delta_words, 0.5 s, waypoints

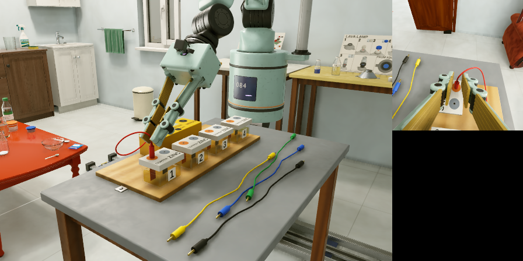R -97 255 723, -42 71 -57, -81 0 59, 21. Camera 388, 0 32 95, 100 0 0

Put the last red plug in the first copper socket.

R left 3 up 2 near 5 tipaway 0 close 13
